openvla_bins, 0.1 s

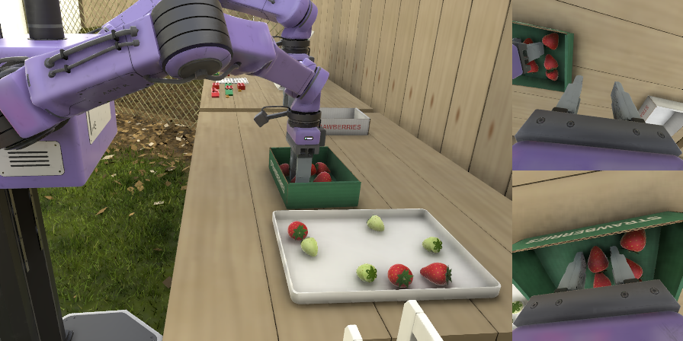R 94 18 880, -3 92 38, -14 -38 92, 43. L 87 -164 996, -3 92 38, -13 -38 92, 50. Camera 364, 3 -93 -38

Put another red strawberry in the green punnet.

128 111 120 128 128 128 116 128 128 128 128 128 128 135
